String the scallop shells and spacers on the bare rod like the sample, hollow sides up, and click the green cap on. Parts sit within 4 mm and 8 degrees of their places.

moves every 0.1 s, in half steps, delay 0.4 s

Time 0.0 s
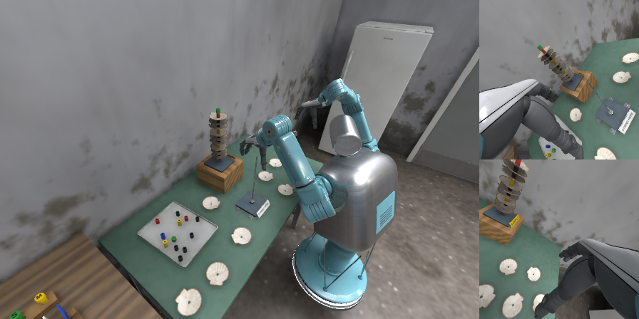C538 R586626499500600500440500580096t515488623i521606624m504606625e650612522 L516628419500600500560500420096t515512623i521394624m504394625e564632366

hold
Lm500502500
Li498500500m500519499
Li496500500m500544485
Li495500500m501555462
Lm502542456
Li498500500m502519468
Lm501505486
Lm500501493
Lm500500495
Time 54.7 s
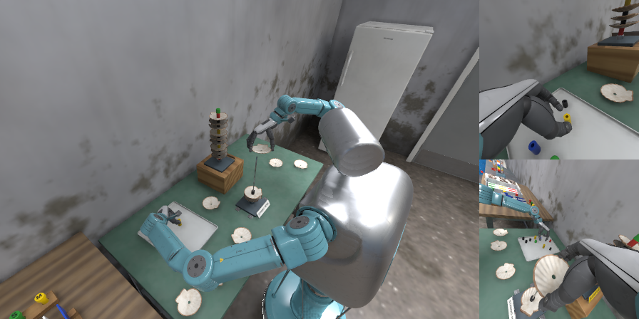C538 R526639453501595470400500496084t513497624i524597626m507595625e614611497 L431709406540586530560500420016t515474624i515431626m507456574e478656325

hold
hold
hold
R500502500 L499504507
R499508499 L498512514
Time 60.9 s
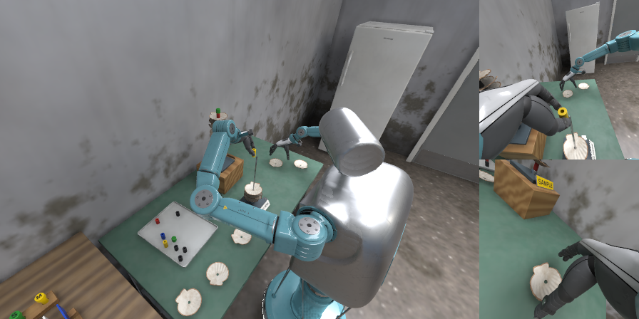C538 R571711538494599489408498539096t515487623i524606624m507606625e651638497 L519639449549587493486500401005t516467624i516440625m507455563e478629365

hold
hold
R493506502 L500504500503500500500
R489514503 L500510500504500498500
R482528505 L499514499
R480540503 L499516499
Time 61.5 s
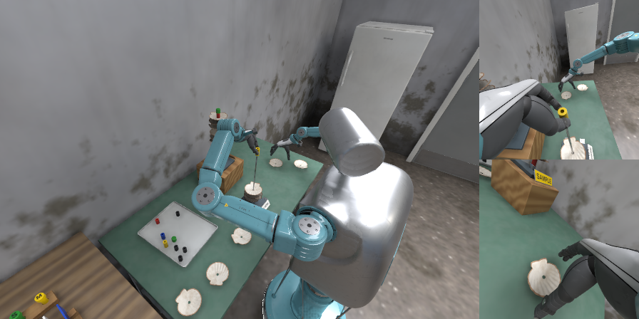C538 R572712540494599489408499539096t515487623i524606624m507606625e650639497 L522639450549587493486500401005t516467624i516440625m507455563e479629366

R483544501 L500518500
R490544499 L500520500
R494536497 L500528500
R497528497t500508502i500497501m500497500 L500542500e497518489
R499518499t500513501i500492501m500491500 L500564500e497528486
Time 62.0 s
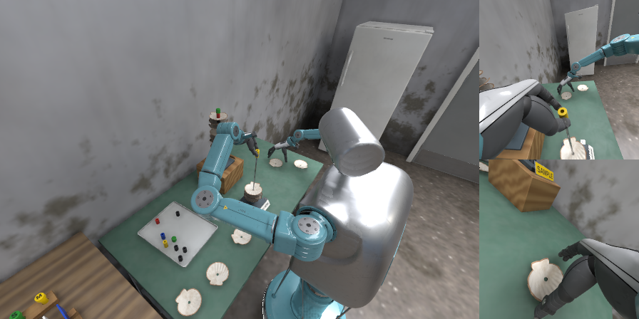C538 R568717541494599489408499539096t515487623i524606624m507606625e645642497 L522642450550586495486502401005t516467624i516440625m507455563e478632365

R500512500t500516501i500489501m500488500 L500584500
Ri500488500m500488500 L500598500
R501504499t500501500i500500501m500499500 L500604500
Rt500507502i500499502m500498501 L500606500
Rt500512502i499495502m500497501 L500604500
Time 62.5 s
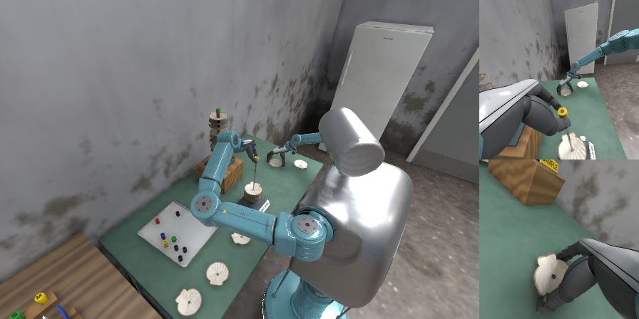C538 R567726540494599489408499539089t516497624i524600626m507601625e642647497 L522654450550586495486502401005t516467624i516440625m507455563e478636363

Rt500514502i499492501m500495501 L500596500e511542488
L499584501e510534490
Rm499494501 L499568501
L500554500t502490497i501509497
L500536500t500497499i500503499
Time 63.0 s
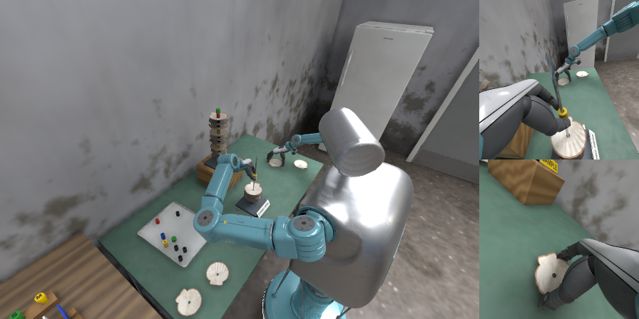C538 R567726540493599490408498540085t515499625i524599626m507598625e642647497 L522681450550586494486502401005t516467624i516440625m507455563e480651360

L500520500t500501500i500499500
L500508503t500501500i500499500
Lt500502500i500499500
L500500500t500502500i500498500
L500500500t500506500i500494500m500500502
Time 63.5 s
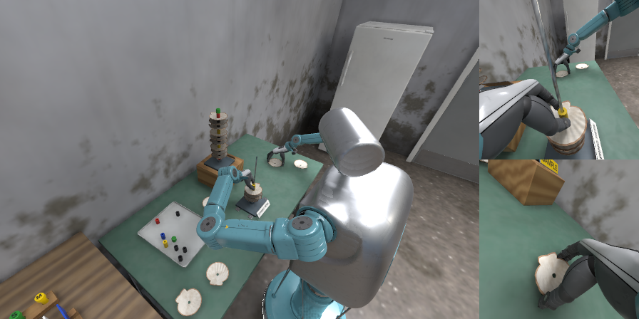C538 R567726540493599490408498539084t515499625i524599626m506598625e642647497 L522696450550586495486502401006t516468624i516440625m507455563e482659358

hold
Li499495500m500502507
Li499498500m500502508
Lm500501508
Lm500500502
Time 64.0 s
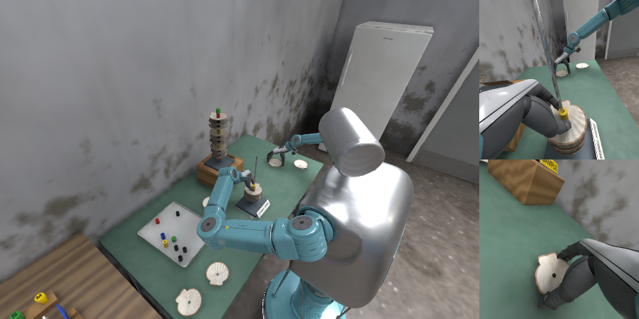C538 R567726540493599490408498539084t515499625i524599626m506598625e642647497 L522696450550586495486502401013t516472624i516435626m507455564e482659358

L500500503t499500500m499500502
Lm499500502
hold
hold
R501492499 L494492500
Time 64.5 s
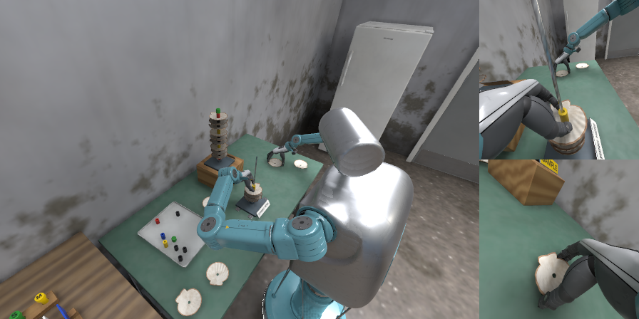C538 R567726540493599490408498539084t515499625i524599626m506598625e642647497 L522696450550586495486502401016t516475624i515432626m507457572e482659358

R500478497 L489484500
R493450488 L473476499
R486430474499498501500 L456474497500498500500
R480416457497496500500e526452502 L436478492500494500500
R474414443496494499500 L425486487500488500500
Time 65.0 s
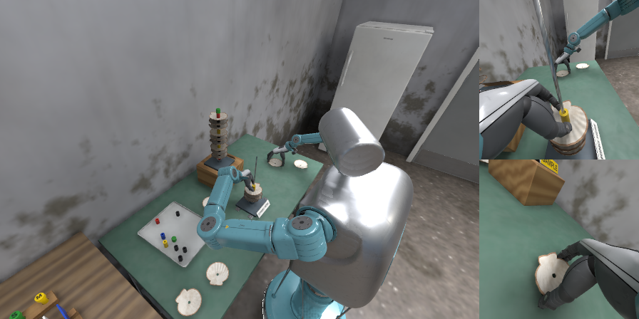C538 R567725540494599490408498539084t515499625i524599626m506598626e642646497 L521695451550586495486502401016t515475624i515431626m506457574e482659358

R467416433496490499500 L417496480500480500500
R465422429494488500500 L414504474500474500500
R465424429493488502500 L416510473500470500500
R465426426493486502500 L416512473500468500500e490492452
R464426425494486500500 L418516470497466500500
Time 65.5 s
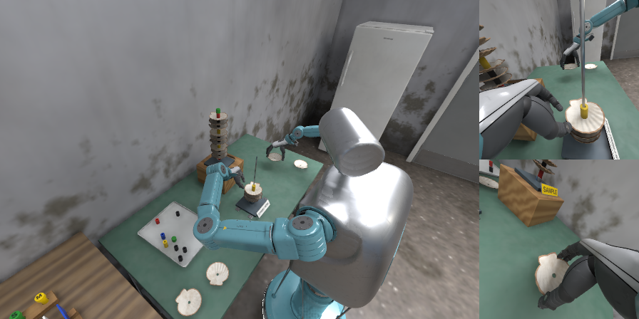C538 R562706530494599488407499536084t515499625i523599626m506598626e648637498 L506690449550586498492502400016t515475624i515431626m506457574e480656356

R464426425494486500500 L418516467497466500500
R465428426494486500500 L418518467500468500500
R462426426493488502500e472474507 L420518469500468500500
R462426426492488500500e466472507 L421520467499468501500
R465426426493486499500e465472505 L421520464499468501500
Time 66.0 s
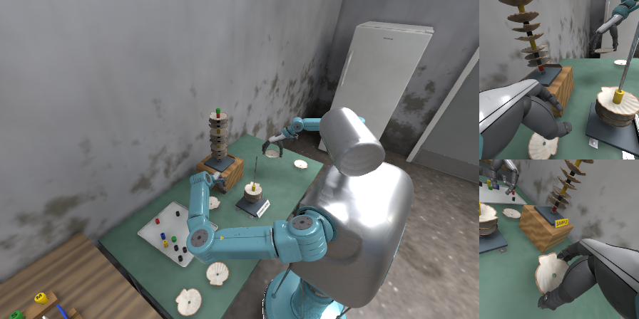C538 R552686510495598483403500525084t515499625i523599626m506598626e648631498 L484693442549586511521501402016t515475624i515431626m506457574e477654344

R465426426494486500500e461470504 L421518464500468500500
R465426426494486500500 L421520464500466500500
R462426426493486502500 L423522466500466500500
R462426426493488502500 L424522464499468501500
R464428425494488500500 L424522464499470501500
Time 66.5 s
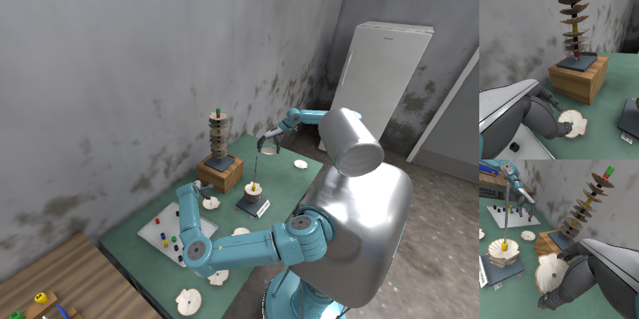C538 R543668493497597477401501514084t515499625i523599626m506598626e641624499 L465697435544586523546501411016t515475624i515431626m506457574e476654334

R462432423494488500500 L425524463500470500500e500496492
R461442419494490500500 L427528464500476500500
R461454419496492502500e442462486 L431526468500482500500
R465478426 L447526475
R471500440 L458522480499496501500
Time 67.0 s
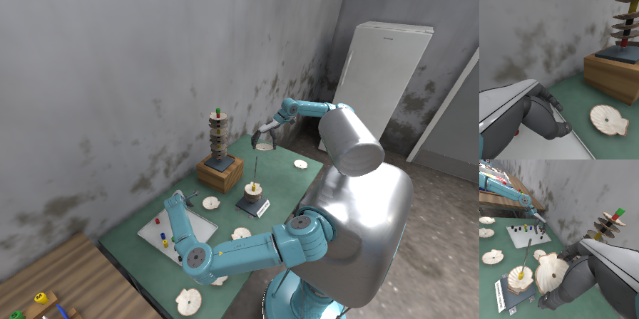C538 R533647471500596472400501501084t515499625i523599626m506598626e628616500 L442703426535587536571500430016t515475624i515431626m506457574e477655329

R482514461 L473520488
R489514479 L486512495
R497510492 L494508497
R498504496
hold
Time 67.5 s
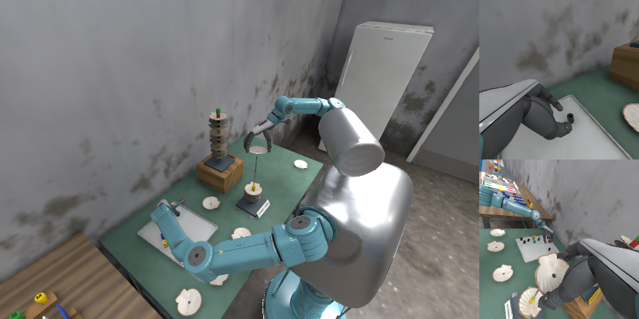C538 R524640452501595470400500497084t515499625i523599626m506598626e614609497 L427710419531587539579500438016t515475624i515431626m506457574e477656331

hold
hold
R504500501 L496504507
R506502503t501513501i499492502m501495500 L493510513
R504504501 L494522524
R501508501 L495534528
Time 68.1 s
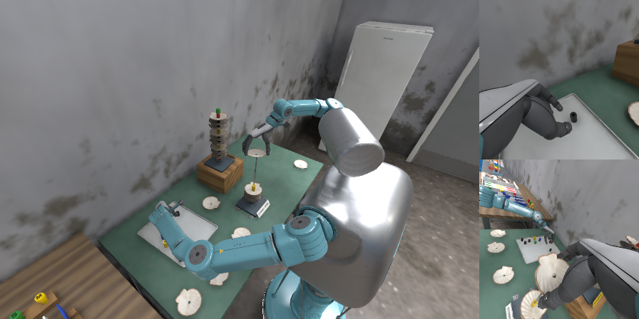C538 R522642451501595470400500497084t515499625i523599626m506598626e612609496 L425711418531587539579500439016t515475624i515431626m506457574e478657332

R500512500 L501540528
R500514500 L506538522
R500516500 L509532517
R500520500 L509526511t500498500i500504500
R500530500 L504518507t500496500i500506500
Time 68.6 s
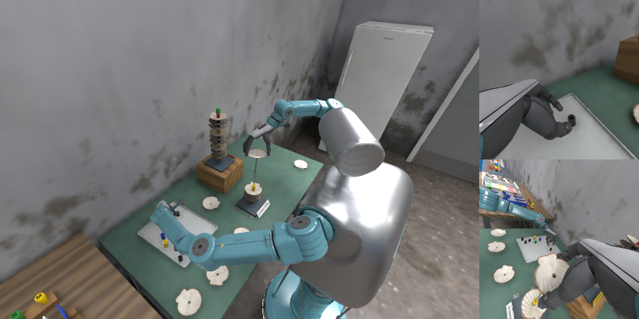C538 R523643451501595470400500497084t515499625i523599626m507598626e612610497 L424717423531587539579500438016t515475624i515431626m506457574e479659340

R500542500 L503510506t500496500i500506500
R500566500e504526507 Lt500496500i500506499
R500588500e502536507 Lt500496500i500506500
R500602500e497542506 Li501506500
R500606500e496544504 Lt500501500i500501500
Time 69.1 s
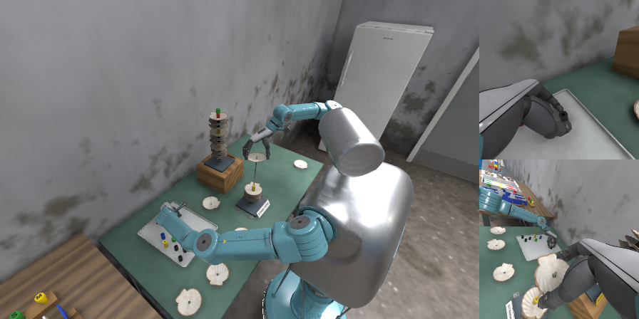C538 R523649451501595470400500497084t515499625i523599626m507598626e612612497 L426724427531587539579500438011t515473624i515435626m506457574e481663346

R500600500 Lt501496499i501504498m500500499
R500588500 Lt501490497i501508496m500500497
R500572500 Lt501486496i502511496
R501558499t501510501i500494501m500496500 Lm500500497
R500538500t500503500i500498500m500499500 Lm500500497
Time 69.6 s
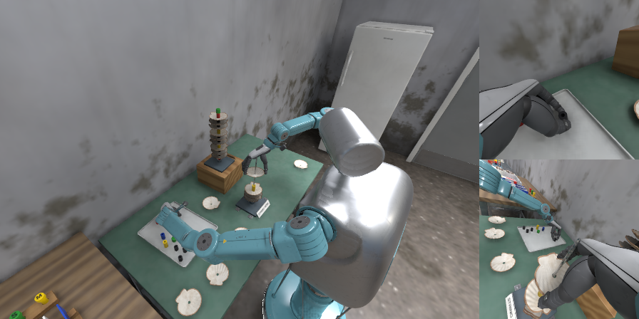C538 R523674451501595470400500497084t515499625i523599626m507598626e612621499 L426724427531587539579500439007t515471624i516441626m506457574e481663347

R500522500t500499500i500501500m500501500 Li501511496m500500497
R500510500t500499500m500501500 Lt501489497m500500497
Rt500499500i500501500m500502500 Lm500500497
Rt500498500i500502499m500503500
Rt500493499i500503499m500506500 Lm500500497
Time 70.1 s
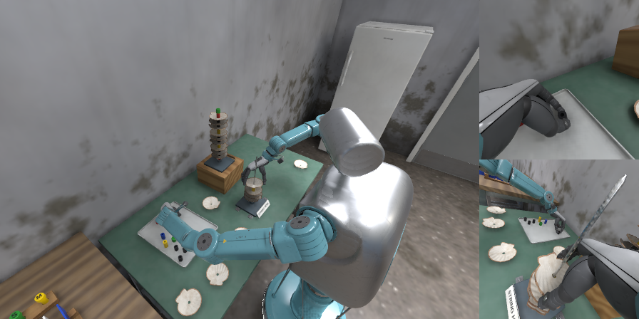C538 R523689451501595470400500497086t516498625i524599626m507598626e611631499 L426724427531587539579500439004t515468624i516441625m506457570e481663347

Rt500492499i500504499m500506500
Lm500500497
Rt500497499
hold
R500494503 L500494500m500499499
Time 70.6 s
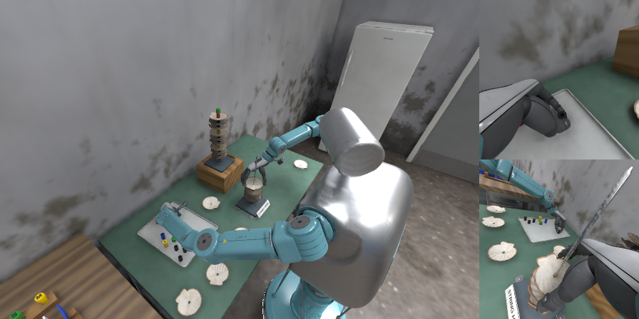C538 R523690451501595470400500497093t515495624i524602625m507602626e611631499 L426724427531587539579500439005t515469624i516442625m506456566e481663347

R502484507 L503484500
R506470517i500501500 L510466501
R515458531e526472505 L523446505500502500500
R530458547500504500500 L541430509500506500500
R546472562501510499500 L557424512500512500500e483462448
R562492572501518499500 L568424515501518499500
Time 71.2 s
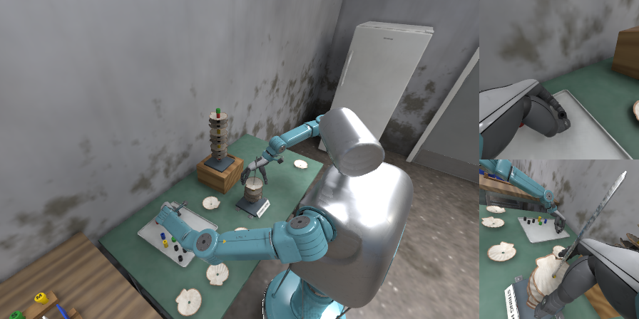C538 R523688451501595470400500497096t515488623i524605624m507606626e612631499 L426722427531587539579500439005t515469624i516442625m506456563e481662346

R570506577504526498500 L574426517501524499500
R576518574506530497500 L577428520500530500500
R577524573506532497500 L578428522499532499500
R577530573506534497500e587506483 L580432520500532497500
R576532571506534497500e586504479 L581432521501532499500
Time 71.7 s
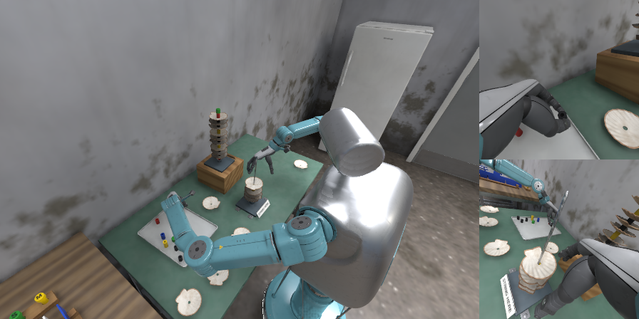C538 R533681465499596471400500504096t515488623i524605625m507606626e626627501 L438705430533587537574500433005t515469624i516442625m506455563e477655334

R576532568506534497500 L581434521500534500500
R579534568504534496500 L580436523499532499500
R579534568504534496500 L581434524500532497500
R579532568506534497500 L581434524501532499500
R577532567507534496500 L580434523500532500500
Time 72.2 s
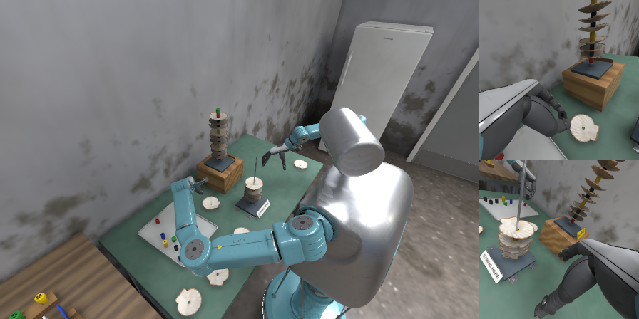C538 R553687484493597476406501533096t515488623i524605625m507606626e651629497 L459687434542587527553500415005t515469624i516442625m506455563e475649332

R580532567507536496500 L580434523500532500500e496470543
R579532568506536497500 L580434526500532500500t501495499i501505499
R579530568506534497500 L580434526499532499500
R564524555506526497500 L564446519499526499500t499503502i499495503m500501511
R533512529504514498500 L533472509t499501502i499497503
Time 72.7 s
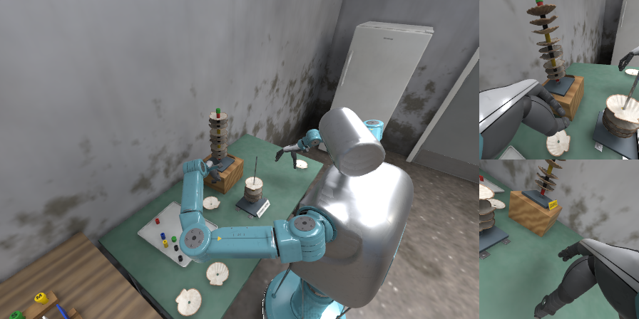C538 R574696502489598483421502561096t515488623i524605625m507606626e669631488 L481670439548587513526500403000t516462622i517449622m506455563e474644340

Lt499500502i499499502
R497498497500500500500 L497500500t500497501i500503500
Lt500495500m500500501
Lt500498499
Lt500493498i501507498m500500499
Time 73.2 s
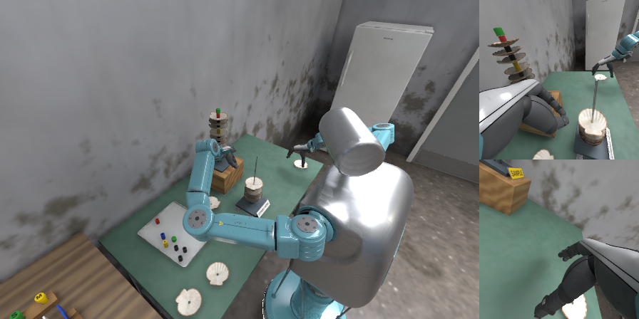C538 R591703516488599490439500579096t515488623i524605625m507606626e678631482 L498655444550587501503499400000t515463624i517446625m506457571e474637351

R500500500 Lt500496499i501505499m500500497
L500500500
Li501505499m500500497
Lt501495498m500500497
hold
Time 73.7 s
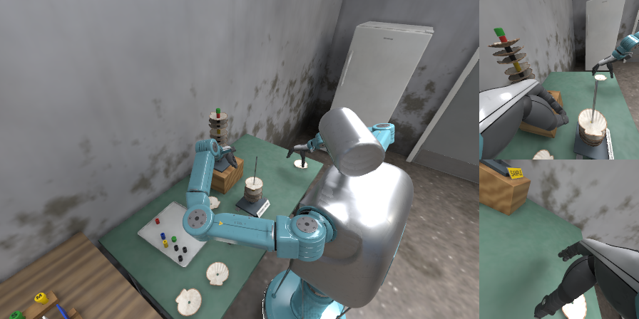C538 R591702516488599490439500579096t515488623i524605625m507606626e678631482 L498655444550587501503499400000t515460624i516448626m506457574e474637351

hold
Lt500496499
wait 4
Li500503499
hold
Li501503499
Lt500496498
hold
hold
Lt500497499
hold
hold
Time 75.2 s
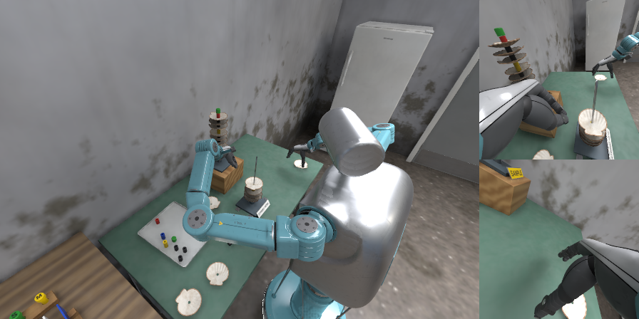C538 R591702516488599490439500579096t515488623i524605625m507606626e678631482 L498655444550587501503499400000t515460624i517449626m506456569e474637351

hold
hold
hold
hold
hold
hold
hold
Li500503499
hold
hold
hold
hold
hold
hold
hold
hold
hold
hold
Lt500497499
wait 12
Li500502499
hold
Li501502499
hold
hold
hold
hold
hold
hold
hold
Li500503499
hold
hold
hold
hold
R504502504 L496506493t500498499i500502500
R509504508 L488512483t500504500i499496501m500500501
R517506514 L475524465t500512500i498487501m500500504
R525506520 L464536450500498500500t500516500i498484500m500500505
R528506526500504500500 L454546438500494500500i498483500m500500504
R531506529501506499500 L448552429500490500500t500507500i499491499
R536506531501510499500 L447554425500486500500t500502500m500500501
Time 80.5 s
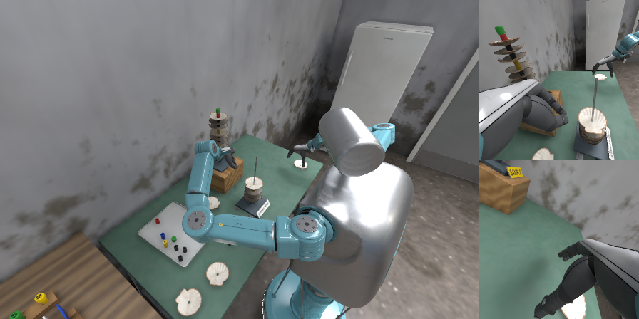C538 R592703517488599490439500579096t515488623i524605625m507606626e678630481 L497657442550587501503499400000t515461624i517447626m506456569e474638349

R544508535503516500500 L445554424500482500500
R546512538504518498500 L447552425500480500500e514504415
R545516537503516497500 L447552425500480500500
R539518531501514499500 L444552425499482499500t500499501
R532520527501512499500 L444552425499482499500
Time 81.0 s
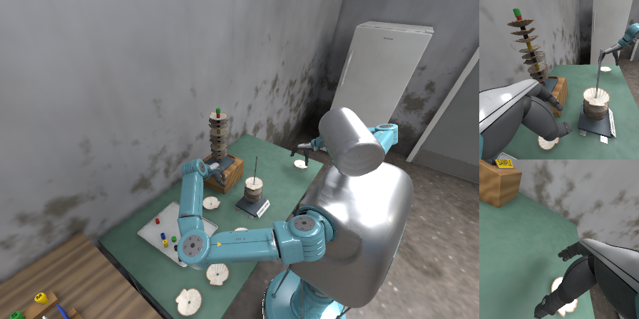C538 R600704523488599491442500581096t515488623i524605625m507606626e681630479 L485668426550587505511500401018t515476624i515430626m506457574e474644331

R525520520 L444552425500480500500
R519520515 L444552425500480500500
R510514510 L445552427500480500500
R506510505 L445552427499480501500
L445554427499482501500
